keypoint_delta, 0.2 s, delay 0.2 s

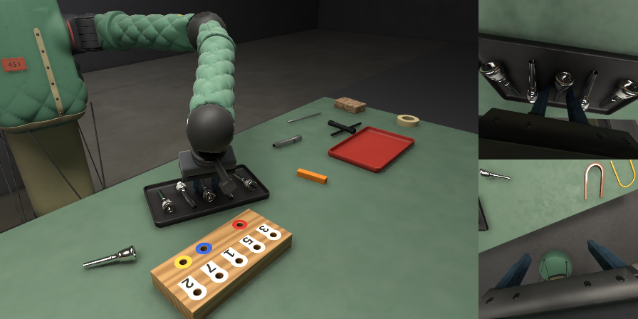R -514 208 522, 0 100 0, -80 0 -60, 110. L -84 424 653, -14 88 45, -95 0 -30, 32. Camera 445, -1 48 88, 100 1 0

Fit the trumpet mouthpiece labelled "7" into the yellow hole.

R500500500501500500501500500 L500500500530500510470500490
